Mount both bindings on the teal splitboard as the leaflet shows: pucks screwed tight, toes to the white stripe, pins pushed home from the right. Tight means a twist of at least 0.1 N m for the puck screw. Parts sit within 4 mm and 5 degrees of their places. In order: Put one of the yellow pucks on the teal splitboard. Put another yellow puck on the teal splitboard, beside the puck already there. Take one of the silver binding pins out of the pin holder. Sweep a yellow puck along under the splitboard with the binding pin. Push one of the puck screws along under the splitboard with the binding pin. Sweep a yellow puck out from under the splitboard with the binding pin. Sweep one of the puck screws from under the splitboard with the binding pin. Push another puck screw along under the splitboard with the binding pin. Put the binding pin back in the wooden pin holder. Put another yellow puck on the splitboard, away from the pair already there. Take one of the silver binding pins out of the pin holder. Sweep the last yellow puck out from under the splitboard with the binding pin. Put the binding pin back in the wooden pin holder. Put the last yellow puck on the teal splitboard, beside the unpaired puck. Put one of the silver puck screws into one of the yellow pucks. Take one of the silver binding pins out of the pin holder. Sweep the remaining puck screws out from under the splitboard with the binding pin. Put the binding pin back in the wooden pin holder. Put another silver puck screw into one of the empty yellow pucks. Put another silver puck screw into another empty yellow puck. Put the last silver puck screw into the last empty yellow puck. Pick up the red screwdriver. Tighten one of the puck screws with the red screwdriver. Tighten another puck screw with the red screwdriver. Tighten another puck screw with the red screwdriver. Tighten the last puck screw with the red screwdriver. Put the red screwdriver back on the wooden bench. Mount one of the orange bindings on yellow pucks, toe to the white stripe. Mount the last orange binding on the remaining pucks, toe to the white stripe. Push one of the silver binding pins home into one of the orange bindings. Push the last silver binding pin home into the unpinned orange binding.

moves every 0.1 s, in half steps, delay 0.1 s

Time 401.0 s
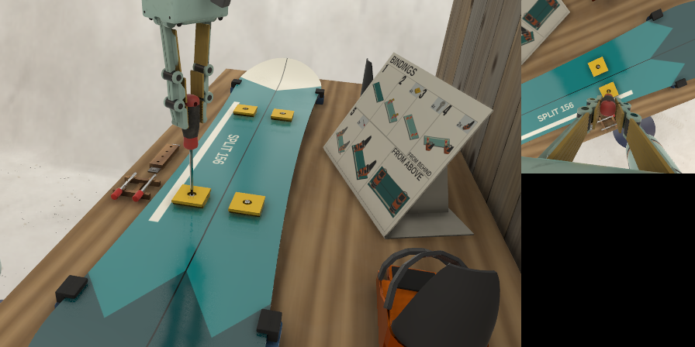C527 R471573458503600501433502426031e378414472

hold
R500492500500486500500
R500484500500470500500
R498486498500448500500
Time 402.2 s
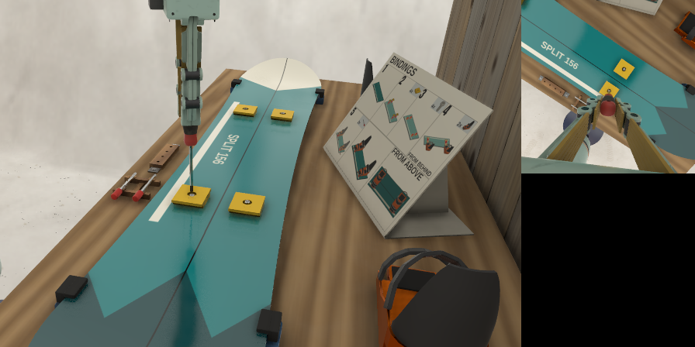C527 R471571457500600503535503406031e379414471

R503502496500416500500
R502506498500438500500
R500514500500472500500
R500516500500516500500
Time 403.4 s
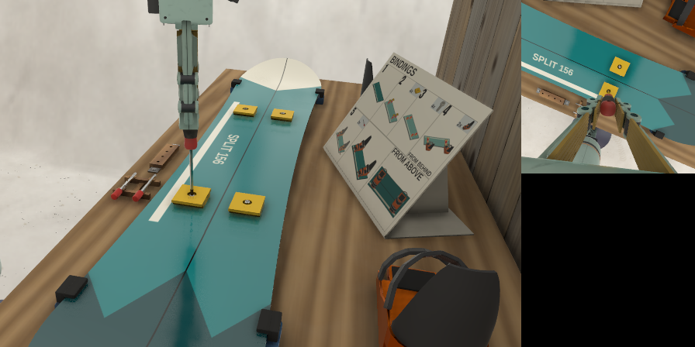C527 R471573458501600502503502400031e379415471

R500504502502586500500
R500504502502586500500
R500504502502586500500
R502504502502588500500
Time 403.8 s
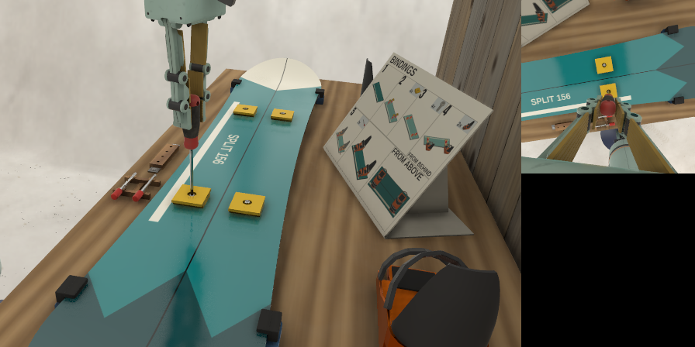C527 R471573458503600501442502419032e378414472

R502506502502584500500
R502506502502574500500
R502506502500548500500
hold
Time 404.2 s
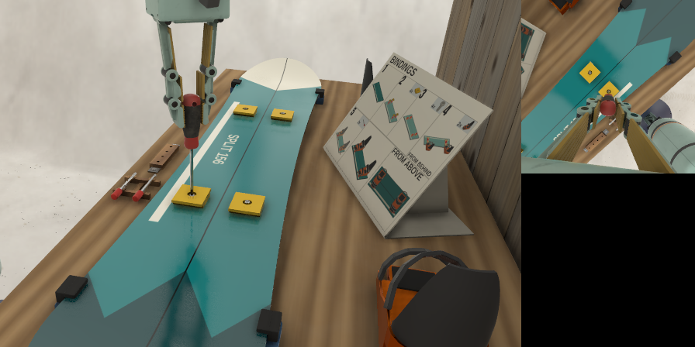C527 R471573459503600500407502464031e378414473

hold
hold
R500504500500532500500
R502504502500562500500
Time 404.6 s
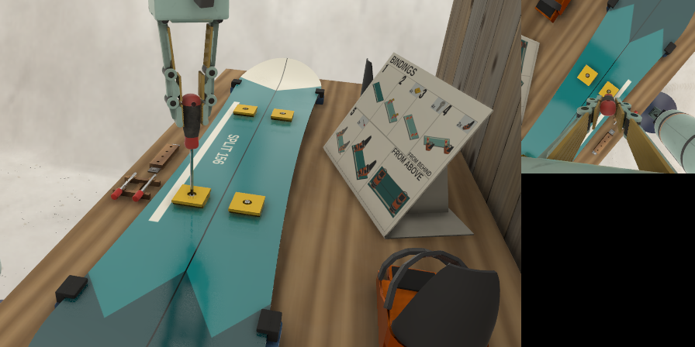C527 R471573459503600499406502466031e379414473

R504504503500576500500
R504504501500578500500
R504504501500572500500
R502504500500544500500
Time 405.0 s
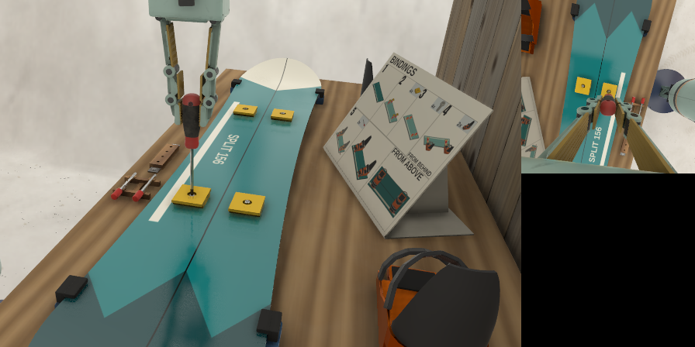C527 R472573459502600497401502516031e380415473

hold
hold
R500504498502506500500
R500504498500534500500
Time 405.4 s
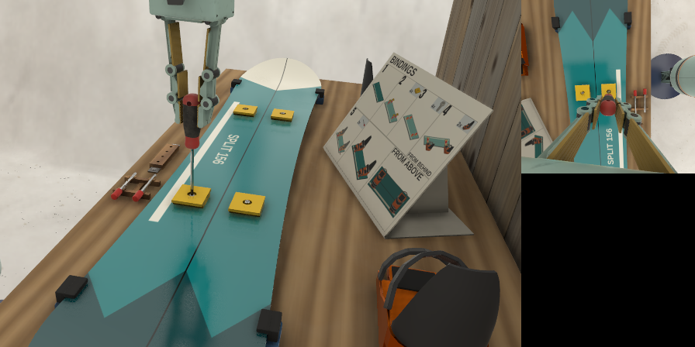C527 R472573459501600497406502535031e380415474

R502504498500564500500
R502502498500580500500
R505502497500584500500
R503502496500572500490
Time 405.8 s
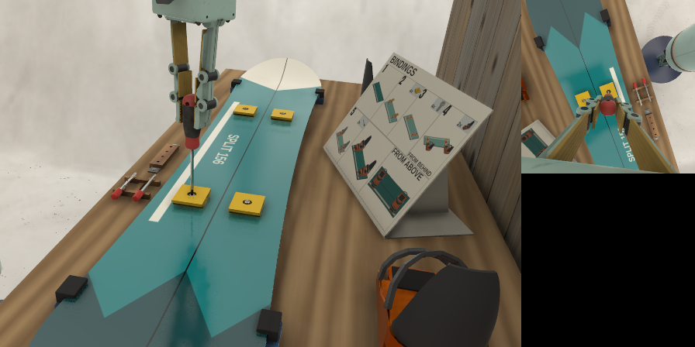C527 R473574459500600497425502566033e381415473

R503502496500540500490
R500502498500516500490
hold
hold
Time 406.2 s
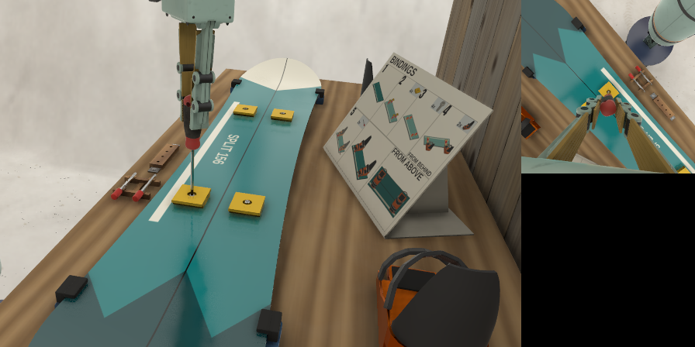C527 R473574458498600497450502586033e383416473

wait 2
R500496500
R500488500
R500478500
R500468498500498500500
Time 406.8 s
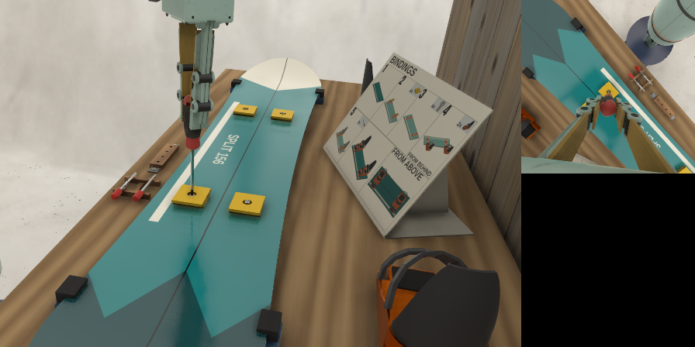C527 R473574459499600497450502587032e382416473

R506458499500476500500
R511466498502452500500
R512490498502434502500
R513498496501424504500
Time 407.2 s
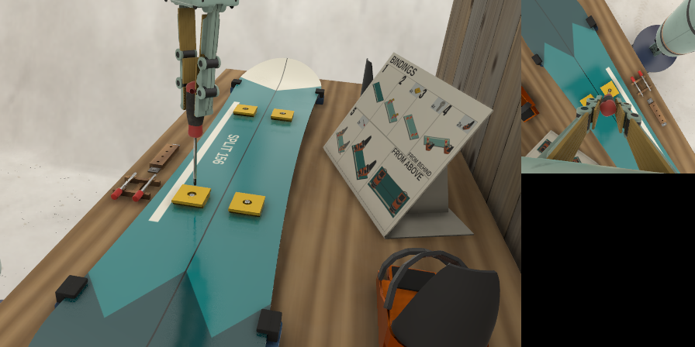C527 R474567458499600497431501573032e379415473

R515500496502420502500
R517500497502420502500
R515500496502420502500
R515500496502422502500
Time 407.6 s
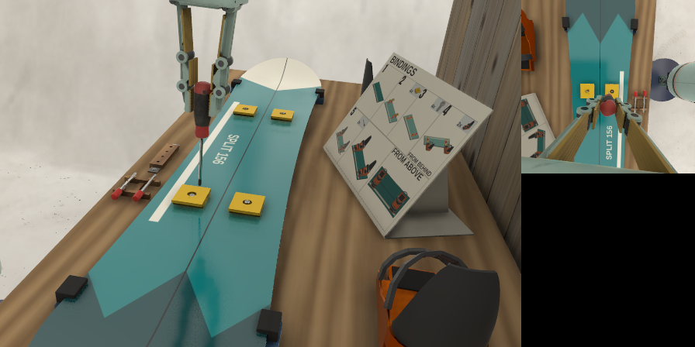C527 R478567457498600498402499522032e382416473

R515500496502422500500
R514500498502420500500
R514498498502420500500
R517498497502422502500
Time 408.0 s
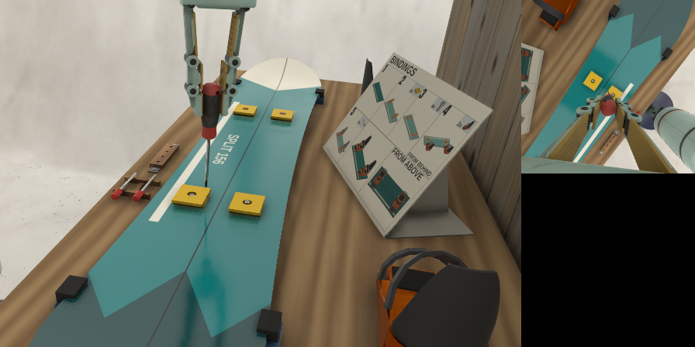C527 R481567457498600498407498463032e385417472

R515498496502420502500
R515500496502420500500
R515500496502420500500
R517500497502420500500
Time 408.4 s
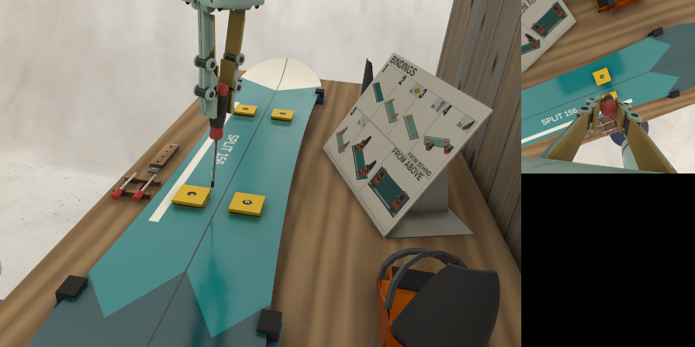C527 R484567456498600499443498418032e388418471

R517500497502422500500
R515498496502422500500
R515498496502420500500
R515498496502420500500
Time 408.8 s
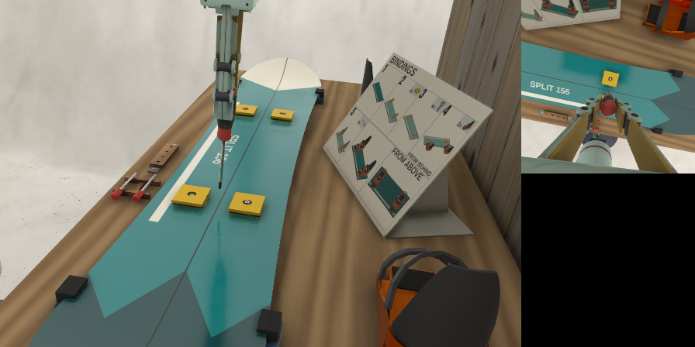C527 R487567455497600499499499400032e390420471

R515500496504420501500
R515500496504420501500
R515500496502420500500
R515498496502422500500
